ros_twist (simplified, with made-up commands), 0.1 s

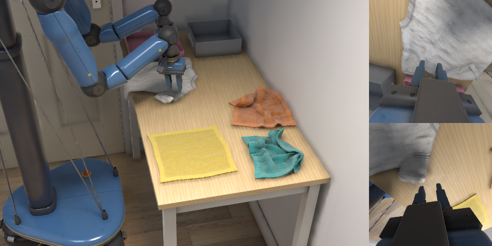R 488 -93 83, 9 -1 -100, 90 -42 9, 30. L 512 167 82, 9 0 -100, -100 0 -9, 30. Base. Camera 200 -1659 1093, 16 79 -60, 98 -21 0

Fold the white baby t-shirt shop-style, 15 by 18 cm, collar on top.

right_twist: {linear: {x: 0.042, y: 0.091, z: -0.018}, angular: {x: 0.03, y: 0.09, z: -0.55}}
right_gripper: {position: 0.030}
left_twist: {linear: {x: 0.100, y: -0.009, z: -0.016}, angular: {x: -0.01, y: 0.09, z: 0.00}}
left_gripper: {position: 0.030}
cmd_vel: {linear: {x: 0.000, y: 0.000}, angular: {z: 0.00}}
